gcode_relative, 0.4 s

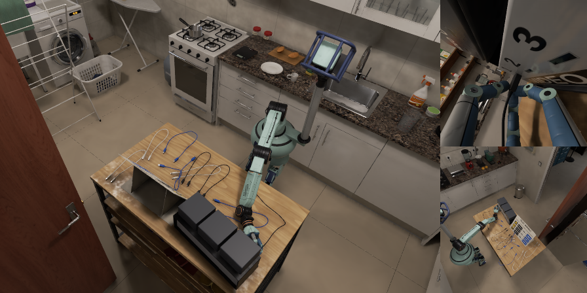R 770 411 54, 63 77 3, -2 5 -100, 8, tips 0 -17 145, 4 8 142, -10 5 143. Base. Camera 1501 633 1574, -57 -40 -72, -62 78 6

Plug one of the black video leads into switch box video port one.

G91 G1 X-4.2 Y-0.5 Z-0.1 A0.0 B0.0 C0.0 S49.4
M100 (thumb) 0.0 -5.7 0.7
M100 (index) 10.7 4.6 0.7
M100 (middle) -5.5 3.6 0.3
